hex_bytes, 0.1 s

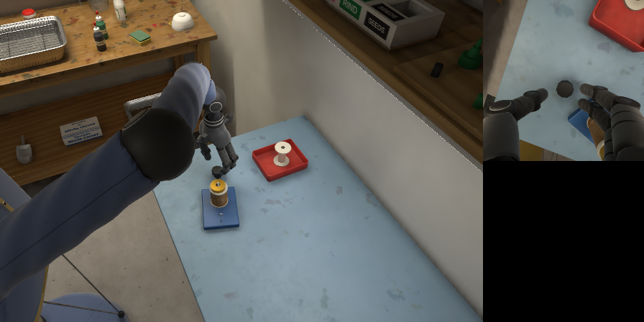R -76 949 852, 0 100 1, 75 0 -66, 56, tips 0 -40 177, 15 39 178, -15 38 178. Base. Camera 1017, 1 74 67, 100 -1 0

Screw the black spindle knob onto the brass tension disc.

7F781188A800800800A808008258008007DB7FF8007D9801800800800
